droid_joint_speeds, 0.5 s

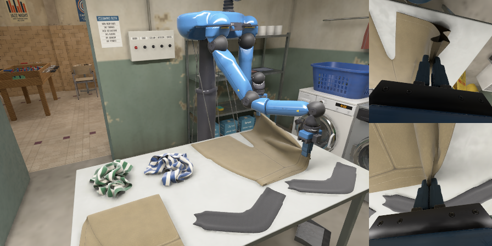R joints 10 34 66 0 -100 21, 627 -311 918, 0 0 -100, 51 86 0, 7. L joints -53 0 126 -5 -115 20, 311 -58 979, 18 -10 -98, 50 86 0, 11. Torso joints 738. Base. Camera 701 -1372 1476, -56 73 -39, 80 59 -3

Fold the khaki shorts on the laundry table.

[0.02, -0.01, 0.04, 0.00, -0.03, -0.02, 0.95, -0.09, 0.02, 0.04, -0.05, -0.02, 0.05, 0.94, 0.000, 0.000, 0.000, 0.000]
